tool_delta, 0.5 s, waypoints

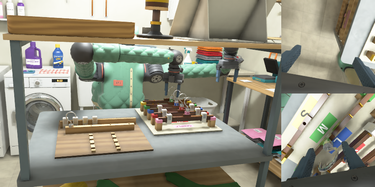R 199 369 1385, 0 100 0, 93 0 -37, 57. L 541 292 1504, 0 100 0, -97 0 -26, 110. Base. Camera 500, 1 26 97, 100 -5 0

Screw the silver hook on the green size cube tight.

R500501501500500379500 L500500500 B500500500
